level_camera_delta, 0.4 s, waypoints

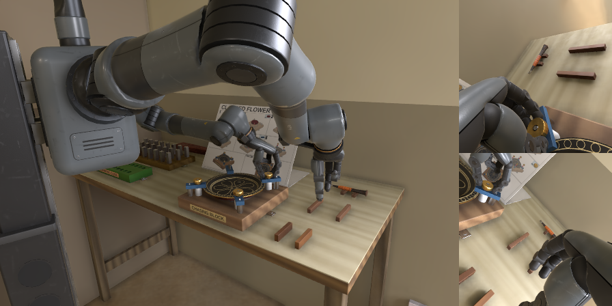R 220 325 708, 1 100 -1, 41 0 91, 44, tips 16 16 123, 26 77 124, 6 77 125, -13 40 66. L 110 373 956, 1 100 0, -96 1 -28, 20, tips 17 -32 122, 26 -70 124, 6 -68 124, -13 -40 61. Base. Camera 469, -1 29 96, 100 4 0

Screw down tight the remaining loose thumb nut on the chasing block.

R500500500t499499500i500500500m500500500r500501499 L502501500500517503485t505468485i498523493m500520491r500499496 B500500500
